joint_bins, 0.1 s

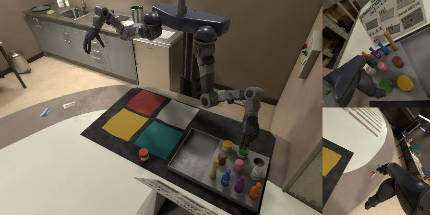R joints 82 77 -44 102 76 -100 8, 419 -420 390, 0 0 -100, 100 0 0, 96, tips 15 -12 123, 21 106 124, 4 106 125, -13 107 122, -28 104 102. L joints 62 33 18 92 17 -98 -42, 289 622 173, 0 1 -100, -86 -51 -1, 80, tips 15 1 124, 24 -94 125, 6 -95 125, -10 -41 66, -22 -40 59. Torso joints 791. Base. Camera 1011 797 989, -51 -53 -67, -69 72 -4

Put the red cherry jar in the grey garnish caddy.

128 128 128 128 128 128 128 255 128 128 128 128 128 128 128 128 128 128 128 128 128 128 128 120 123 126 135 128 128 135 214 128 128 128 128 128 128 128 128 128 128 128 128 128 128 128 128 128 128 128
